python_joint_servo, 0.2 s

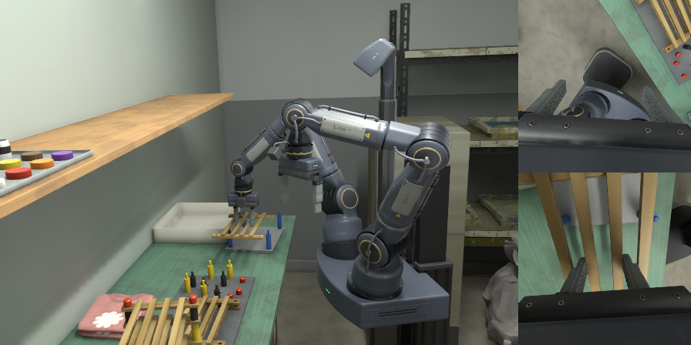R joints -21 24 -58 107 5 48 74, 380 -394 142, 0 0 -100, -94 34 0, 49. L joints -54 -12 -27 95 -23 104 54, 297 242 410, 0 0 -100, 50 -87 0, 110. Torso joints 565. Base. Camera 556 1429 793, -13 -96 -24, -99 14 -4
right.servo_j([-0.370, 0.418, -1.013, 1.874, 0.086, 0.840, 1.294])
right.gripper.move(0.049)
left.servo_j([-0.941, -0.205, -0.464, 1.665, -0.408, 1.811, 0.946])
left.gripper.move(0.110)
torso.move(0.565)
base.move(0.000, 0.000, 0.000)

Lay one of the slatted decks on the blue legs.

right.servo_j([-0.218, 0.397, -1.010, 1.815, 0.090, 0.869, 1.158])
right.gripper.move(0.039)
left.servo_j([-0.941, -0.204, -0.464, 1.664, -0.408, 1.811, 0.946])
